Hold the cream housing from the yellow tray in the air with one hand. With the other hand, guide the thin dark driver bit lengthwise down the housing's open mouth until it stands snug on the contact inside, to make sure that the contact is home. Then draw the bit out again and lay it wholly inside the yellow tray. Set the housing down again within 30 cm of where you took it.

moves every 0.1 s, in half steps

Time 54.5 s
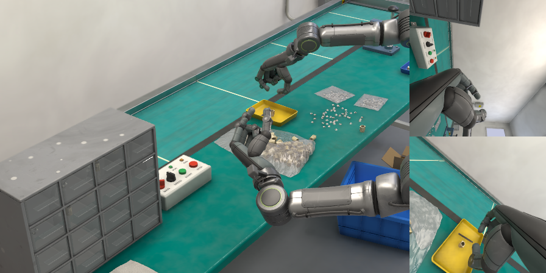C530 R554740740502600502419501558017t520532628i521580630m508552588r488548578l475547571e659674712 L529683593532436569574472439015t518468648i518421649m507448588r488452578l474453571e611686521

R504486501
hold
hold
hold
hold
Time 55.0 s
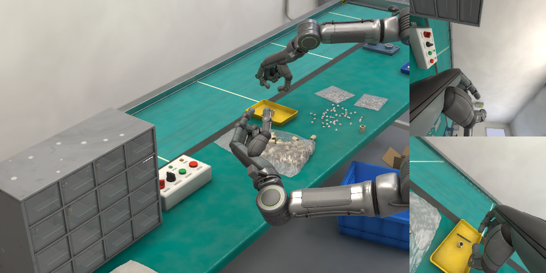C530 R554738741502600501419501558017t520532628i521580630m508552588r488548578l475547571e660673713 L529683593532436569574472439015t518468648i518421649m507448588r488452578l474453571e611686521

hold
R501496498
hold
hold
hold
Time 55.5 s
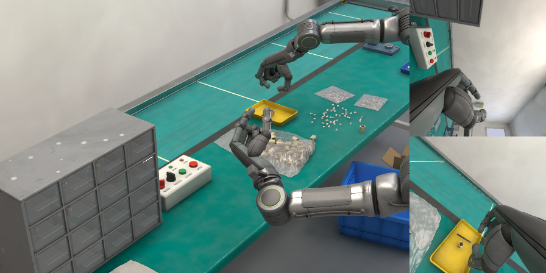C530 R554738741502600501419501558017t520532628i521580630m508552588r488548578l475547571e660673713 L529683593532436569574472439015t518468648i518421649m507448588r488452578l474453571e611686521

done
